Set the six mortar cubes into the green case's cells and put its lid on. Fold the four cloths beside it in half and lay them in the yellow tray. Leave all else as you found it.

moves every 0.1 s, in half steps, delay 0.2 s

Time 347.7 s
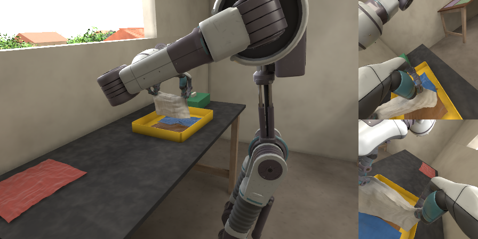C520 R460589610500600500448500414000t518544652i526561654m506569652e581526638 L502588584500600499449499414000t526443651i530423653m505439655e445545459

hold
hold
hold
hold
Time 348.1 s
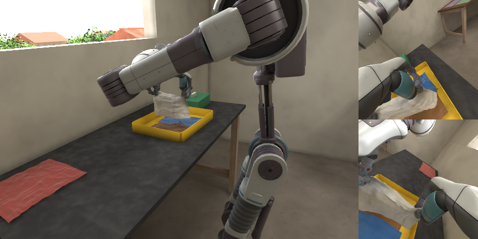C520 R460589610500600500448500414000t518544652i526561654m506569652e581526638 L502588584500600500449500414000t526443651i530423653m505439655e445545459

R498500498 L500500498
hold
hold
hold
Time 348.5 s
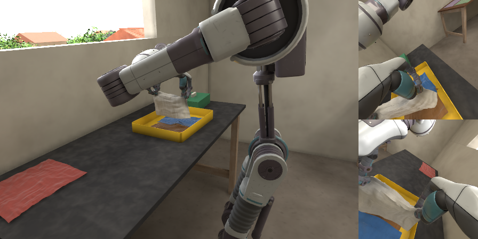C520 R460589609500600500448500414000t518544652i526561654m506569652e581526638 L502588584500600500449500414000t526443651i530423653m505439655e445545459

hold
hold
hold
hold
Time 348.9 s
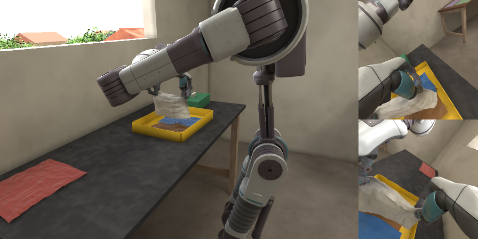C520 R460589609500600500448500414000t518544652i526561654m506569652e581526638 L502588584500600500449500414000t526443651i530423653m505439655e445545459

hold
hold
hold
hold
